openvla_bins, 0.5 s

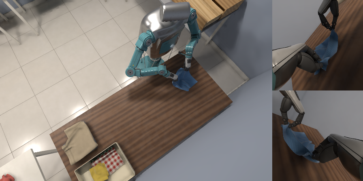R 381 -105 1477, 28 34 90, 89 26 -37, 0, tips 15 36 125, 21 48 125, 6 48 125. L 502 -224 1534, -2 39 92, -14 -91 38, 0, tips 16 -39 123, 21 -53 125, 5 -53 124. Base. Camera 1487, 0 -29 -96

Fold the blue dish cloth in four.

128 126 116 129 129 133 0 128 128 128 128 128 128 128 128 128 137 129 113 123 125 127 0 128 128 128 128 128 128 128 128 128 128 128 128
